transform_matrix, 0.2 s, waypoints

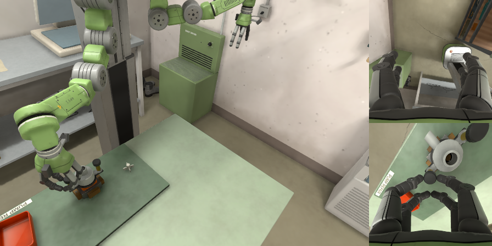R 291 -603 120, 0 0 -100, 84 54 -1, 25, tips 19 -21 146, 18 20 146, -18 8 142, -18 -8 142. L 418 473 288, 0 0 -100, 0 -100 0, 126, tips 18 74 147, 18 -74 147, -18 -74 147, -18 74 147. Base. Camera 775 -781 745, -35 67 -65, 85 52 8
right matrix: -0.539 0.842 -0.005 0.291 0.842 0.539 -0.005 -0.603 -0.001 -0.007 -1.000 0.120; gripper: 0.025; thumb: 0.019 -0.021 0.146; index: 0.018 0.020 0.146; middle: -0.018 0.008 0.142; ring: -0.018 -0.008 0.142
left matrix: 1.000 -0.001 -0.002 0.418 -0.001 -1.000 -0.001 0.473 -0.002 0.001 -1.000 0.288; gripper: 0.126; thumb: 0.018 0.074 0.147; index: 0.018 -0.074 0.147; middle: -0.018 -0.074 0.147; ring: -0.018 0.074 0.147
base: 0.000 0.000 0.000

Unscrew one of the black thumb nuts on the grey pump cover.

right matrix: 0.381 0.925 -0.006 0.275 0.925 -0.381 -0.003 -0.604 -0.005 -0.004 -1.000 0.121; gripper: 0.034; thumb: 0.019 -0.024 0.146; index: 0.018 0.025 0.147; middle: -0.018 0.023 0.147; ring: -0.018 -0.023 0.147
left matrix: 1.000 -0.001 -0.001 0.418 -0.001 -1.000 -0.001 0.474 -0.001 0.001 -1.000 0.287
base: 0.000 0.000 0.001
